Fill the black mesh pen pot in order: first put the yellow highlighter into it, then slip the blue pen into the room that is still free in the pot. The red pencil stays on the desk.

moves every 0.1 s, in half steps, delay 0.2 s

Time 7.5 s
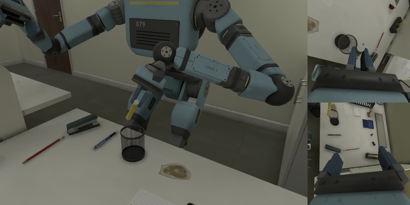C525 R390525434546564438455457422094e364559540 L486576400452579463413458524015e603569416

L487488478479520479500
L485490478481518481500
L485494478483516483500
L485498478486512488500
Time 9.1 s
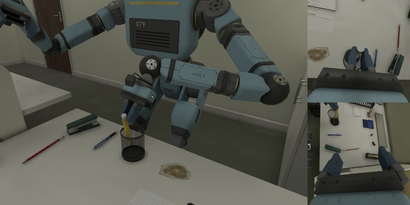C525 R390525434547564438455457422094e364559540 L480590395459578453417489555015e598570415

L502532510
L502524508500500500510
L502514504
hold
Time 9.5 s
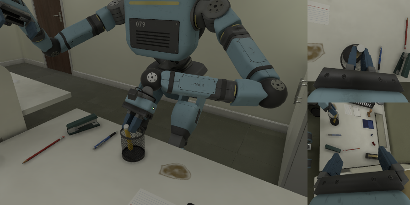C525 R390525434547564438455457422094e364559540 L481599398459578453417489555015e599574418

hold
hold
hold
L504484506
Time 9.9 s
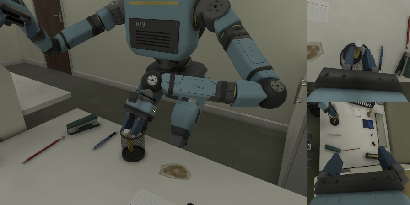C525 R390525434547564438455457422094e364559540 L481600398459578453417489555025e600574418

L508470514
L507458524
L503456536500500498500
L490464556500498496500e472500491
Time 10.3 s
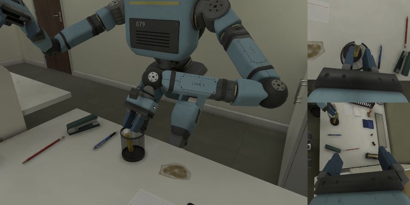C525 R390525434547564438455457422094e364559540 L482596401459578453417489555025e600572417

L478476573500498494503e450512492
L463496581498498494500e432528500
L455518581498496494504e422540510
L452538575498496492500e421542516
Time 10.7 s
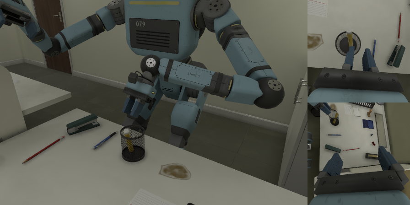C525 R390525434547564438455457422094e364559540 L479589414461579453416492554028e590575416

L452552565498498492500
L452566549498498492500
L457574535500498494500
L467572517500498496500
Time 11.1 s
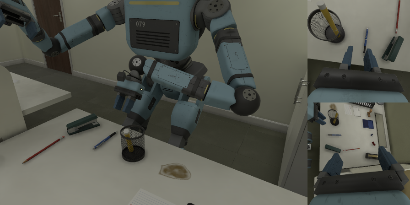C525 R390525434547564438455457422094e364559540 L468598429467580450415497552032e574584421

L478564503500498498500e484516515
L486550498e494508506
L492534494
L498516496
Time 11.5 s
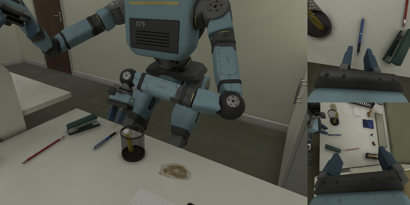C525 R390525434546564438455457422094e364559540 L462613432470581450414500550032e570589425

hold
L500500500
hold
L500502500
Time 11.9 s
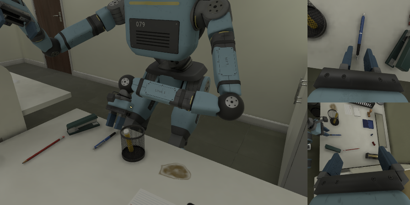C525 R390525434547564438455457422094e364559540 L461617432470581450414500551032e570589425

L498512496
L496522492498500500500
L494524492
L496520494
L498512498
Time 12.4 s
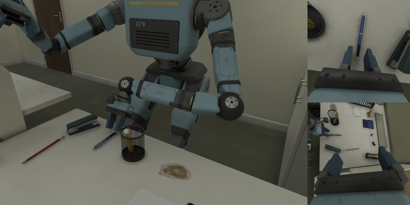C525 R390525434547564438455457422094e364559540 L460620430470581449414500551032e570590426

hold
hold
L500498500500500500468
hold
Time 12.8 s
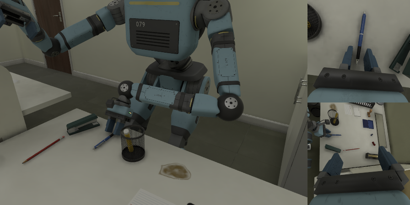C525 R390525434547564438455457422094e364559540 L460622430470581449414500551032e570591427

L500500498
hold
hold
hold
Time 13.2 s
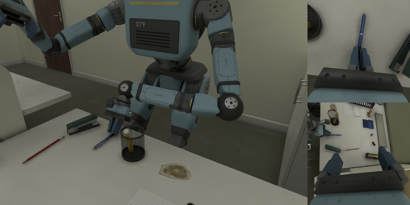C525 R390525434547564438455457422094e364559540 L460622430470581449414500551008e570591426

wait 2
L500482500
L502462498500502498500
L504446494496508492500e491474478
L506442494492514486500e487464470
L506450492489520480500
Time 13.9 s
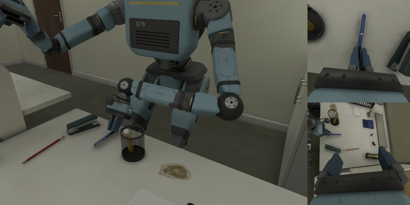C525 R390525434547564438454457422094e364559540 L460616429470581449415501552008e569588424

L506460490487522476500
L506464490487522476500
L508466490489524476500
L508466490491524474500
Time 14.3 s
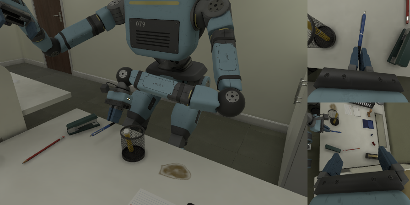C525 R390525434547564438455457422094e364559540 L462606428476581446425519563008e566580418

L508466488491524474500
L508468486489524474500
L510468486491522474500
L510468486493522474500e491456474
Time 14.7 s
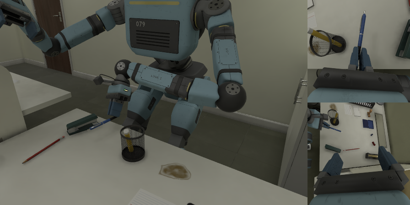C525 R390525434547564438454457422094e364559540 L464598425481580444443538573008e564572412

L510468486493524474500
L512470484493524474500
L512470484493522474500
L513470482495522472500
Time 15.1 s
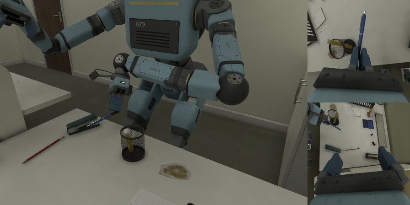C525 R390525434547564438454458422094e363559540 L466591422487580442467552579008e563563407

L513472482495524472500
L513472482497524472500
L515472482497522472500
L517472481497522472500
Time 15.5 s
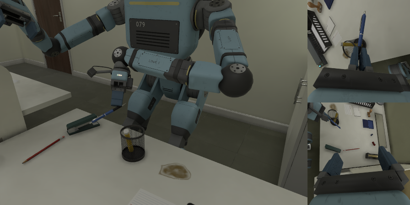C525 R390525434547564438454457422094e363559540 L469585418493580440493560580008e563554403

L515474480497522474500e507452484
L515474480499524474500e507432480
L515474480501524472500e507426480
L517476479501522472500e503422484
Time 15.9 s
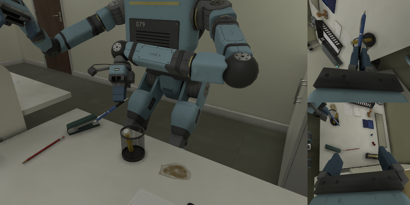C525 R390525434547564438455457422094e364559540 L472579414499579439519560577008e564542400

L517476477501522472500e504430488
L517476479501522472500e508450492
L519478479503522472500e508446494
L519480477503522472500e508432494
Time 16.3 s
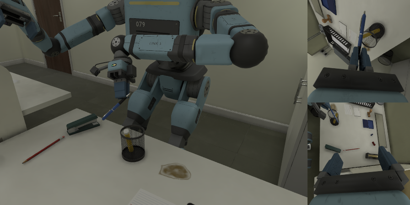C525 R390525434547564438455457422094e364559540 L476574409505579439545553572008e565528397

L519480477505522472500
L519480477505522472500
L519482475505524472500
L519486473507524472500
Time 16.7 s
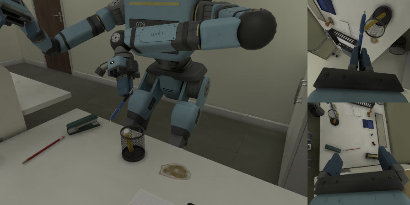C525 R390525434547564438454457422094e363559540 L480569404512579440567538564008e567517396

L521486473507522472500
L521488475507522472500
L521488475507522474500
L523490471507520476500
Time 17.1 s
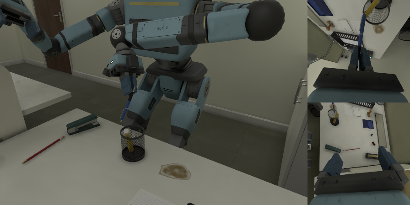C525 R390525434547564438454457422094e363559540 L485566398518578441584519551008e571512396

L525494467507516480500
L523498469504510486500
L519502475502506494500
L510500484502504498500
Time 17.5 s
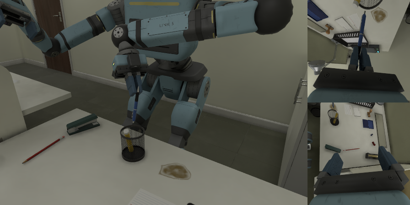C525 R390525434547564438454457422094e363559540 L490564392523578442592502540008e575509397

hold
hold
hold
L500518506500496500500e488500500
